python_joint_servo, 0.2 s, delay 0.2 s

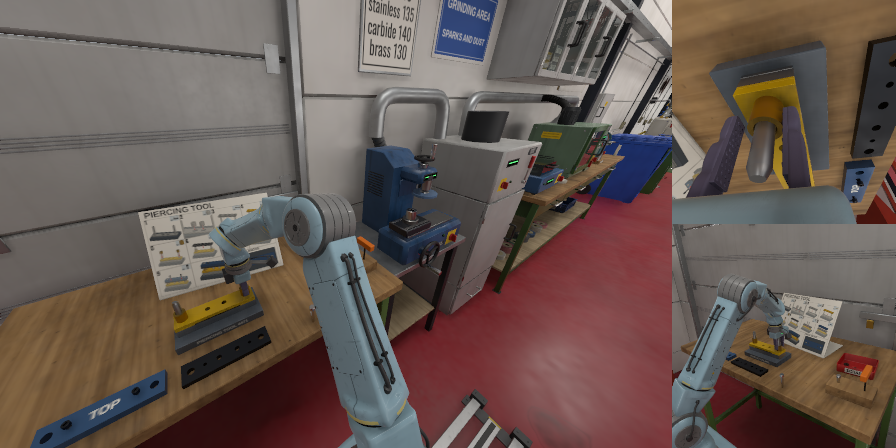R joints 10 32 29 92 -37 70 -85, 585 83 84, 1 0 -100, -100 0 -1, 37. Torso joints 450. Base. Camera 16 134 585, 73 -49 -48, -56 -83 0
arm.servo_j([0.182, 0.563, 0.506, 1.611, -0.645, 1.217, -1.488])
arm.gripper.move(0.037)
torso.move(0.450)
base.move(0.000, 0.000, 0.000)

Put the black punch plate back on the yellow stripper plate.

arm.servo_j([0.178, 0.493, 0.515, 1.538, -0.661, 1.384, -1.571])
arm.gripper.move(0.066)
